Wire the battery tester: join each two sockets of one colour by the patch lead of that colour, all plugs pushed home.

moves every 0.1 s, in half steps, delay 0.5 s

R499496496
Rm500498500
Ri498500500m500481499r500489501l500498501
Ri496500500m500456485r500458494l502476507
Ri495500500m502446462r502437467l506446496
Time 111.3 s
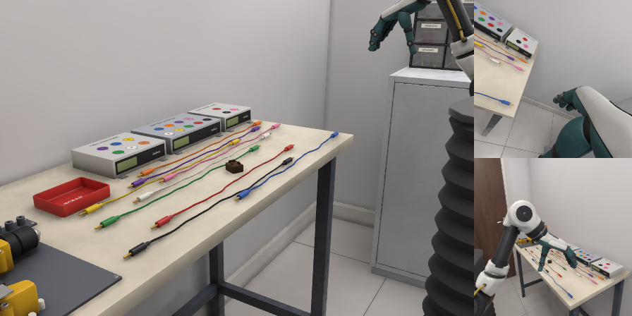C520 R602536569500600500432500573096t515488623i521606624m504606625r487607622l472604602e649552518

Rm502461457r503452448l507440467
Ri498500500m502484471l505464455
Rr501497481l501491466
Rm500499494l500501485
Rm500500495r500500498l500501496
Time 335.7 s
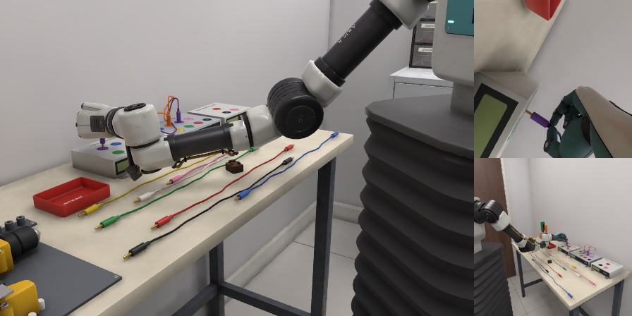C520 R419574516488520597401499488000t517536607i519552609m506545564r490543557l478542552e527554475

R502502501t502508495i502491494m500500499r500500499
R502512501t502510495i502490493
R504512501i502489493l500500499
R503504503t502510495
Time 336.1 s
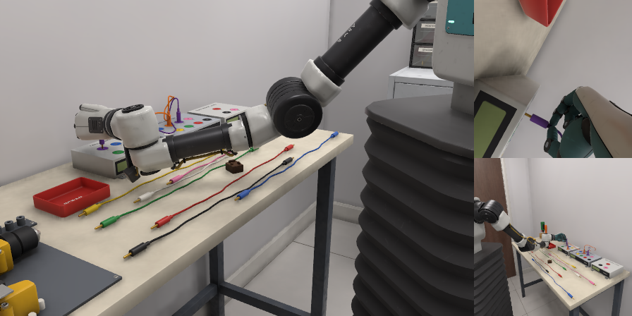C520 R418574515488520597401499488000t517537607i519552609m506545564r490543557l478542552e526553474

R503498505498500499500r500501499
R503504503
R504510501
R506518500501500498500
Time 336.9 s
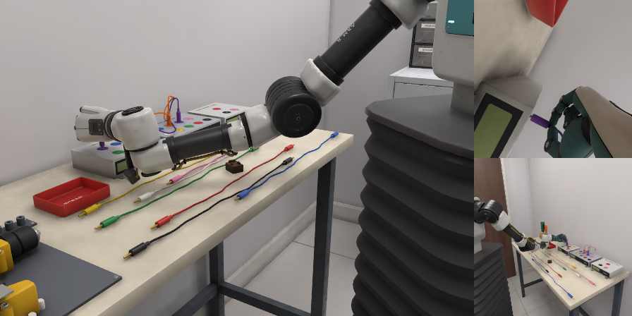C520 R418575516488520597401499488000t517537607i520552609m506545563r490543556l478542551e526553475

R508534502497500495500
hold
R506526502499500496500
R504514501
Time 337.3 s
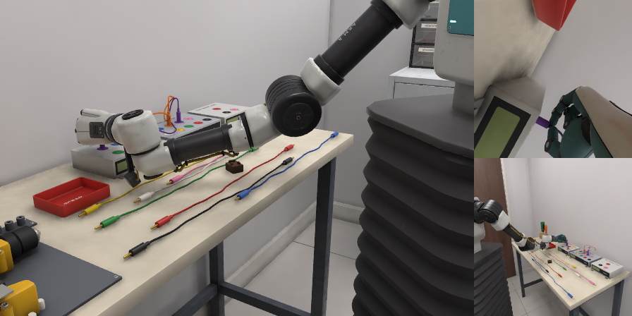C520 R418577515488520597401499488000t516537607i520552609m506545563r490543556l478542551e525552474

R503506503501500498500
hold
hold
R504506501
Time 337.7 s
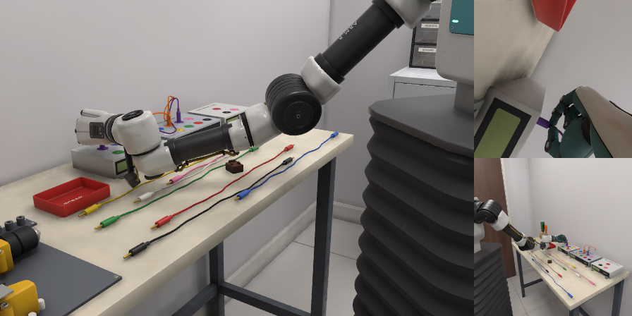C520 R418577515488521597401498488000t516537606i520552609m506545563r490543556l478542551e525552474

hold
hold
R502502501
R502498499
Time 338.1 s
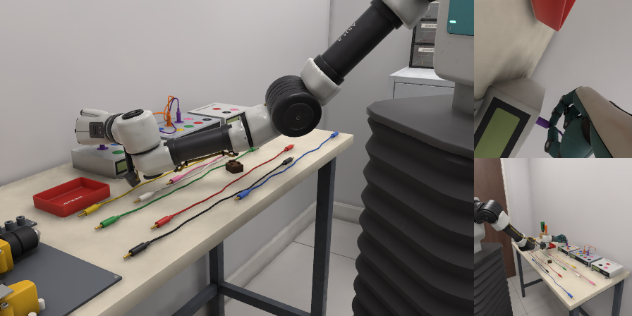C520 R418577515488521597401498488000t516537606i520552609m506545563r490543556l478542551e525552475

R502496499502500501500
R503494497
R504488491
R507484483498500499500
R512480472486500498500
R517476459472498497500
R523474444462498494500t501511494i501488491m500501499
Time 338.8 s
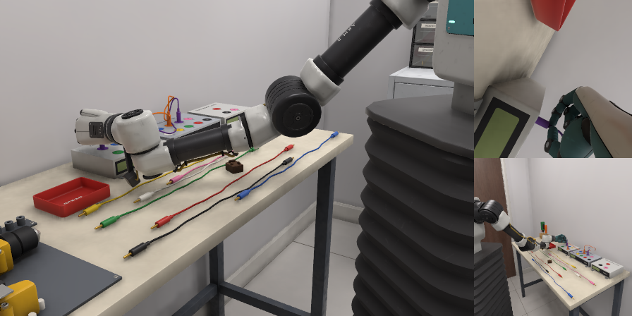C520 R418577515488520597401499488000t516537607i520552609m506545563r490543556l478542551e526553474

R528484441459498491500t501509495i501491493
R526490441461498492500
R520496458474498495500i501493494
hold
